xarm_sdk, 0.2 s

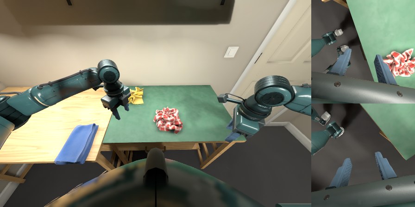R 320 -289 1038, 1 0 -100, 87 -49 1, 51. L 426 155 1033, 0 1 -100, 87 -50 0, 50. Base. Head 0 45. Camera 110 0 1410, 71 0 -71, 0 -100 0
right.set_servo_cartesian([319.7, -289.2, 1038.2, 179.5, -0.1, 60.4])
right.set_gripper_position(392)
left.set_servo_cartesian([426.3, 155.2, 1033.4, -179.8, -0.4, 60.3])
left.set_gripper_position(389)
base.move(0.0, 0.0, 0.0)
head.move(0.1, 45.1)

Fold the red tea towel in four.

right.set_servo_cartesian([319.9, -288.9, 1038.3, 179.5, -0.1, 60.4])
left.set_servo_cartesian([426.8, 155.4, 1033.5, -179.8, -0.4, 60.3])
base.move(9.0, -31.2, 0.0)
head.move(0.1, 45.0)
